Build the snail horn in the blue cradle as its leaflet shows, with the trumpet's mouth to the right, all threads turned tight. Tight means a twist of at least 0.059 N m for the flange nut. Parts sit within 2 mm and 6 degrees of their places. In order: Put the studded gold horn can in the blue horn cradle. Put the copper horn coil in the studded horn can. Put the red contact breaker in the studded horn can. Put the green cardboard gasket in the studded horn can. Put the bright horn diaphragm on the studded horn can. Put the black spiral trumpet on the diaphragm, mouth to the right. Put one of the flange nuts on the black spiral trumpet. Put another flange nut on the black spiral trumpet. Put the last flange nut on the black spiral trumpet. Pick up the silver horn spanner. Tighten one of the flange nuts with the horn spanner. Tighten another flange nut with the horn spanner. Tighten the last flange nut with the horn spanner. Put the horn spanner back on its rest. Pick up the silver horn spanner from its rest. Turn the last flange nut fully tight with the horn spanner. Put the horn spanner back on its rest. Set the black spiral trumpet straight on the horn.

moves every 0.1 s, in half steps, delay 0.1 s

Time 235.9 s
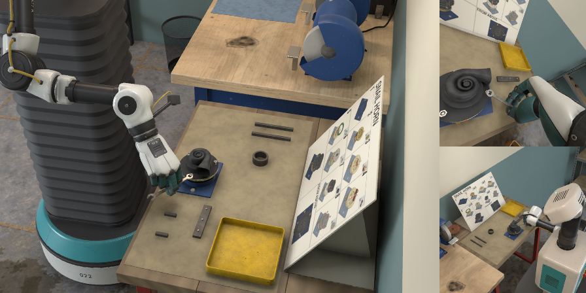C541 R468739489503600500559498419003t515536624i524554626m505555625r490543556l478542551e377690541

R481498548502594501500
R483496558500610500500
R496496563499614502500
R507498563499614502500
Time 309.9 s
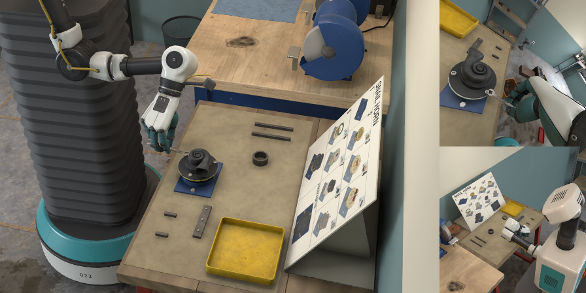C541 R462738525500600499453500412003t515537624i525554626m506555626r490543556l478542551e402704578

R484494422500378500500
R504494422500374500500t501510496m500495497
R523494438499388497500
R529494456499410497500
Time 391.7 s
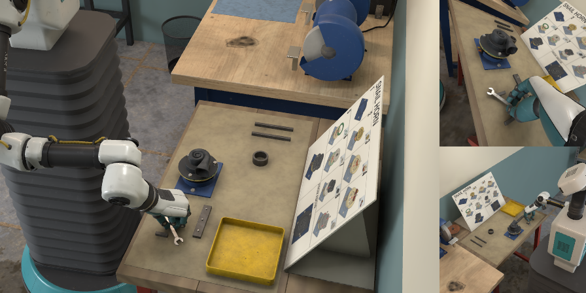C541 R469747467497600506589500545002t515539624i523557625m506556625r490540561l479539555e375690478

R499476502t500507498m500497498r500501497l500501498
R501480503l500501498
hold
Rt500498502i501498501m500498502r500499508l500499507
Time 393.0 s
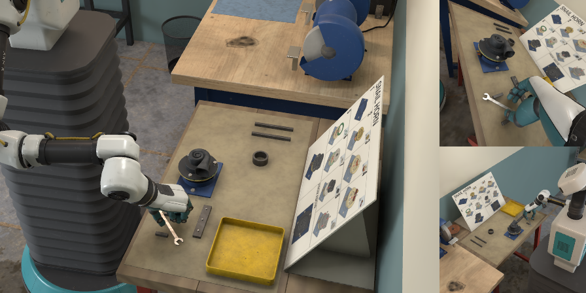C541 R469743467497600506589500545022t516528624i524565626m506565626r490540566l478539559e374688475

R499492502
R499490502
hold
hold
R501496503
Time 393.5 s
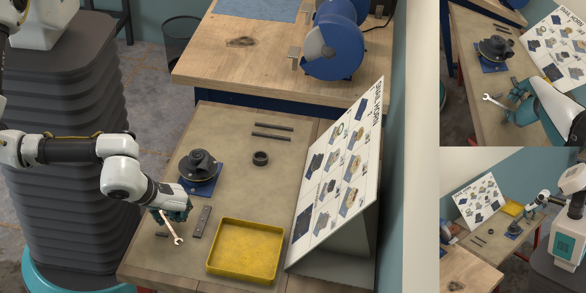C541 R469742467497600506589500545022t516528624i524565626m506565626r490540566l478539559e374687475

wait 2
Rt499499500i499502500m500499499
Rt499491502i498512502m499492494
Rt499476502i497526502m499481477
Rt500467500i494533499m500480462
Rt500470497i493527496m501489464
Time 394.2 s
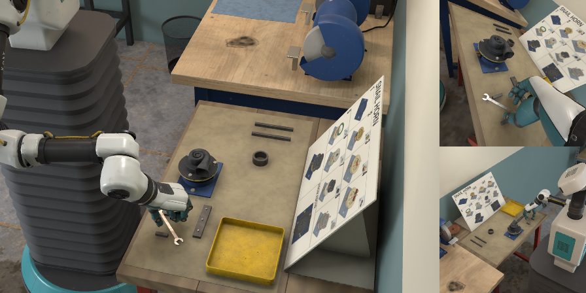C541 R469742467497600506589500545034t514518626i522579628m505555616r490540566l478539559e374687475

Rm501497476
Rt500492498m500499490
Rm500500494
hold
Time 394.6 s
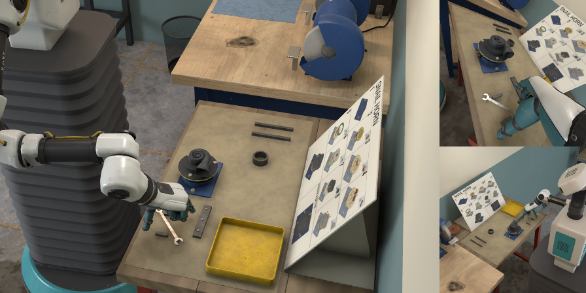C541 R469742467497600506589500545070t514489623i516605624m506543578r490540566l478539559e374687475

Rt501501501i500497501
R502510501496502500500t500511501i499484500m500500499
R502532501487504499500
R501538503487504501500t500513501i500487495
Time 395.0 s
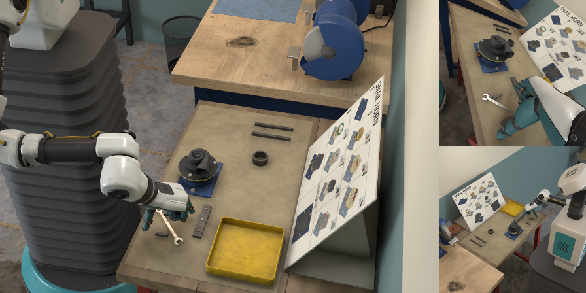C541 R469743467497600505590501545066t515490624i515599625m506543575r490540566l478539559e374687475

R499522504491502501500i501487483
Ri501489485
Rt500502497i501491489
Rt500506493i501491497
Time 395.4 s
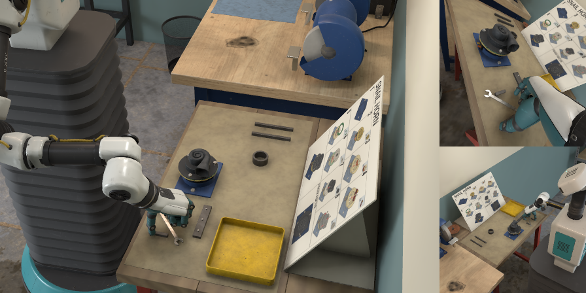C541 R469748467497600499590504543043t515503625i516578610m506543574r490540566l478539559e374692479

Rt500509489i501489499
Rt500504498i501491500
Rt499504504i500497499m500500499r500501499l500500499
Rt500506500i501497499m500500498r500501498
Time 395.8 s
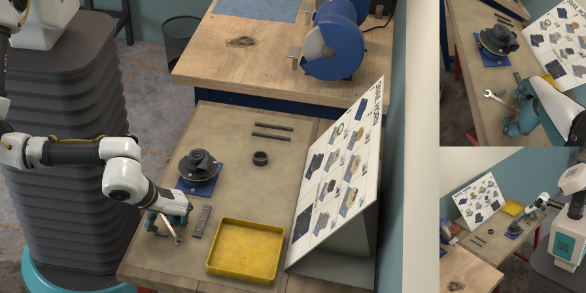C541 R469748467497600499590504543030t516509618i517566608m506543574r490540566l478539559e374692479

Rt500510493i501497498m500500497l501500498
Rt500510492i501496498r500500498l501500498
R504498501t498509494i500496499m500500498r500500498
Rt499505496i500496499m500500498l500501498
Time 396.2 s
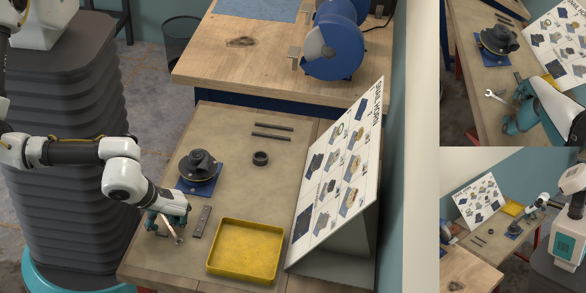C541 R469748467497600499590503543020t516518614i518563605m506543571r491541563l479539557e374692479

R501498503t500504496i501496499r499501498
Rt501503495i499501503m500500504r500500504l500499503
Rt501507496l500499504
Rt501506497
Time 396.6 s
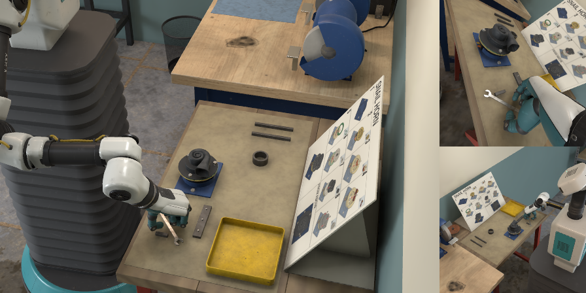C541 R469748467497600499590504543013t516523609i519560606m506543570r490541562l479540556e375692479

Rt501505499i500501500
Rt501503499i501497499
Rt501509496i502490495m500501498r499500498l500500498
Rt500502500i500501500m500501501r499500500l501500500
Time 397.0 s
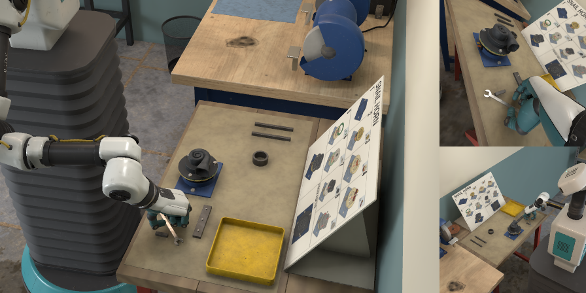C541 R469748467497600499590503543006t517530606i518561608m506543574r491541566l479539560e374692479

Ri499504501m500500501
Rr500500501l500500501
hold
hold
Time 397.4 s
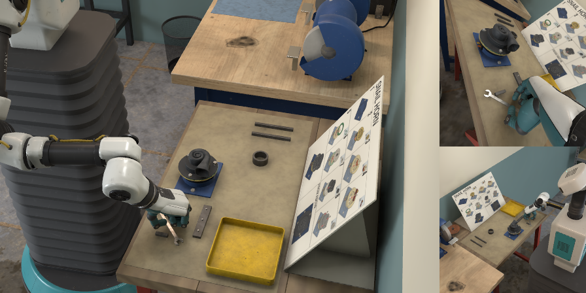C541 R469748467497600499590504543006t517532606i518562608m506543574r490540566l479539560e374692479

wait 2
R501502503
R501508503498500499500
R501512503
R499512502
R499510502
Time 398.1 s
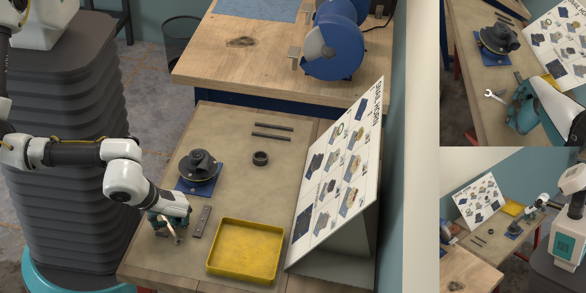C541 R469750467497600498590504543006t517532606i518562608m506543574r490540566l478539560e375693481

R499508502
R499504502
hold
hold
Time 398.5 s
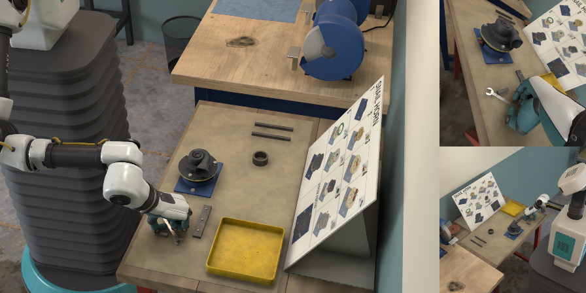C541 R469752467497600498590503543006t517532606i518562608m506543574r490540566l478539560e375694481

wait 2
Rt500505500i500495500
R501498503
Ri500495500
Ri500495500
Ri501495500
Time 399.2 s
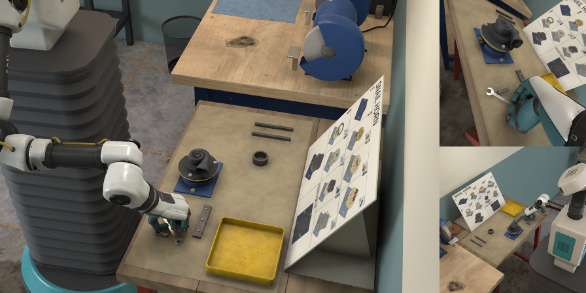C541 R469752467497600498590504543000t517536606i518557608m506543574r490540566l478539560e375694481

Rt500497500i501495500
Rt500499499i500498499
Rt500502498i500497497m500500498r500500498l501500498
R499498502t501505497m500500497r500500497
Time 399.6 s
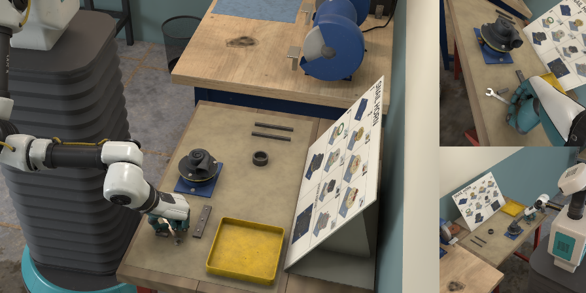C541 R469752467497600498590504543000t517535606i519553608m506543574r490540566l478539560e375694482

Rt501505498m500500497r500500497l501500497
Rt501505498i501496498m500500497r500500497
Rm500500497r500500497l501500497
R499494502m500500497r500500497
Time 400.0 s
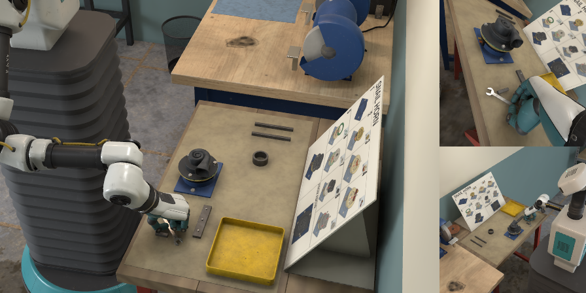C541 R469752467497600498590504543000t517535606i519554608m506543571r490540563l479539557e375694482

R499486502m500500497r500500497l500500498
R499478502m500500497r500501497l500500498
R501474503
R501476503m500500497r500501498l500501498
